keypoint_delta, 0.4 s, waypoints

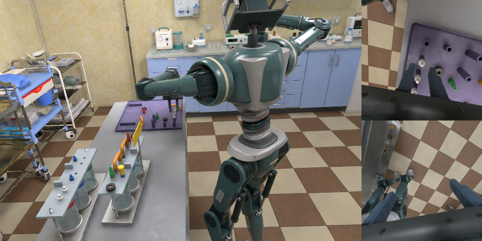R 408 392 1498, 0 100 0, 78 0 63, 110. L -74 647 1380, 0 100 -1, -100 0 0, 28. Base. Camera 731, -3 46 89, 100 5 0

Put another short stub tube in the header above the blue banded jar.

R500500500 L499536501500499500500499500
